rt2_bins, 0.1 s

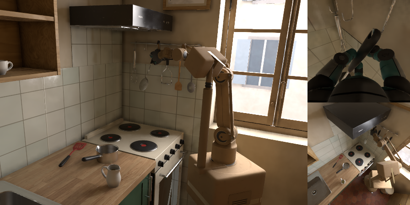R 641 282 1508, 98 11 -18, 2 -89 -46, 30, tips 0 -17 122, 25 14 120, -27 15 120. Camera -1180 927 1628, 91 -33 -24, -33 -94 4

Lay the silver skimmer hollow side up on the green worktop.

0 128 131 130 142 129 126 226 128 128 128 128 128 128 128 128 128
